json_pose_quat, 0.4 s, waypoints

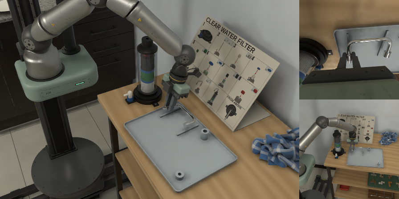R 475 369 44, 2 -26 -97, 100 8 0, 16. Base. Camera 1289 -148 906, -67 35 -65, 47 88 0
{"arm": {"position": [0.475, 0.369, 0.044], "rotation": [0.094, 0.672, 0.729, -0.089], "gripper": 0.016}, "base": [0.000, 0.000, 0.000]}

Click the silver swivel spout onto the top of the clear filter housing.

{"arm": {"position": [0.475, 0.371, 0.111], "rotation": [0.128, 0.519, 0.842, -0.071], "gripper": 0.000}}
